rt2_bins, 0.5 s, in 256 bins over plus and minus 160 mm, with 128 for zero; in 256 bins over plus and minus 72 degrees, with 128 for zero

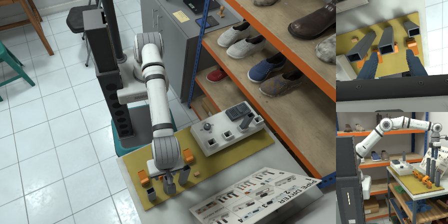R -3 -655 245, 0 0 -100, -100 -3 0, 52. Base. Camera -71 -888 1044, 15 51 -84, 97 -26 2

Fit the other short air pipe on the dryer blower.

0 87 112 82 128 128 145 134 128 128 128
